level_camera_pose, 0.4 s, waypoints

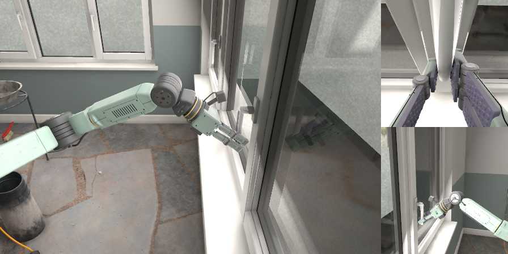R 138 392 615, 80 60 0, 1 -1 -100, 16. Camera 1366, 1 49 87, 100 -1 0
R534598404580560500501499400016

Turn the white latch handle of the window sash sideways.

R535597397580558483501470405001
